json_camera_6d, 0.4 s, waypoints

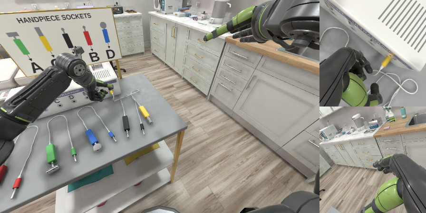R 170 -205 344, -50 -13 86, 79 -49 39, 96, tips 15 -12 123, 21 106 124, 4 106 125, -13 107 122, -28 104 102. L -239 -71 612, 63 15 76, 75 -40 -53, 12, tips 17 -28 106, 18 -66 108, 7 -44 74, -10 -40 66, -22 -39 59. Base. Camera 1306, 0 -72 -69
{"right": {"position": [0.170, -0.205, 0.344], "rotation": [-0.365, -0.865, -0.344, 0.785, -0.485, 0.385], "gripper": 0.096, "thumb": [0.015, -0.012, 0.123], "index": [0.021, 0.106, 0.124], "middle": [0.004, 0.106, 0.125], "ring": [-0.013, 0.107, 0.122], "little": [-0.028, 0.104, 0.102]}, "left": {"position": [-0.239, -0.071, 0.612], "rotation": [-0.229, -0.902, 0.365, 0.745, -0.404, -0.531], "gripper": 0.012, "thumb": [0.017, -0.028, 0.106], "index": [0.018, -0.066, 0.108], "middle": [0.007, -0.044, 0.074], "ring": [-0.010, -0.040, 0.066], "little": [-0.022, -0.039, 0.059]}, "base": [0.000, 0.000, 0.000]}

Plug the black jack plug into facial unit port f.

{"right": {"position": [0.171, -0.205, 0.345], "rotation": [-0.365, -0.865, -0.344, 0.786, -0.485, 0.384], "gripper": 0.096, "thumb": [0.015, -0.012, 0.123], "index": [0.021, 0.106, 0.124], "middle": [0.004, 0.106, 0.125], "ring": [-0.013, 0.107, 0.122], "little": [-0.028, 0.104, 0.102]}, "left": {"position": [-0.236, -0.070, 0.609], "rotation": [-0.168, -0.920, 0.355, 0.740, -0.355, -0.571], "gripper": 0.011, "thumb": [0.018, -0.028, 0.106], "index": [0.017, -0.067, 0.108], "middle": [0.007, -0.044, 0.073], "ring": [-0.010, -0.040, 0.065], "little": [-0.021, -0.039, 0.059]}, "base": [0.000, 0.000, 0.000]}
